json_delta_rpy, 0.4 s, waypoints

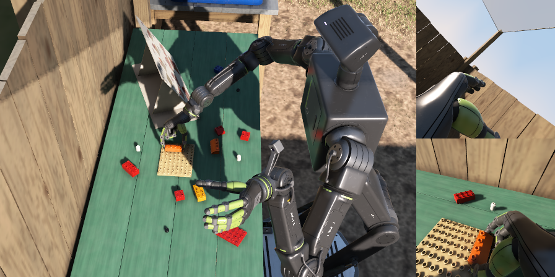R 536 -228 27, 5 51 -86, 100 -9 0, 39, tips 16 10 124, 17 81 125, 6 45 62, -10 43 56, -22 42 51. L 433 445 623, 98 9 16, 14 -92 -35, 96, tips 15 12 123, 21 -106 124, 4 -106 125, -13 -107 122, -28 -104 102. Base. Camera 457 1074 1512, -3 -67 -74, -100 3 2

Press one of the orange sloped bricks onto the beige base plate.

{"right": {"position": {"x": -4.0, "y": -2.5, "z": -16.9}, "rotation": {"roll": -0.1, "pitch": 2.0, "yaw": 0.0}, "grip": 0.24, "thumb": {"thumb_x": 1.0, "thumb_y": 38.0, "thumb_z": -9.0}, "index": {"index_x": 2.6, "index_y": -35.4, "index_z": -8.9}, "middle": {"middle_x": 0.0, "middle_y": 0.0, "middle_z": -0.1}, "ring": {"ring_x": -0.1, "ring_y": 0.3, "ring_z": -0.3}, "little": {"little_x": 0.6, "little_y": -0.8, "little_z": 0.2}}, "left": {"position": {"x": -1.0, "y": 0.5, "z": 0.2}}, "base": {"forward": -0.1, "left": -0.3, "turn_left": 0.0}}
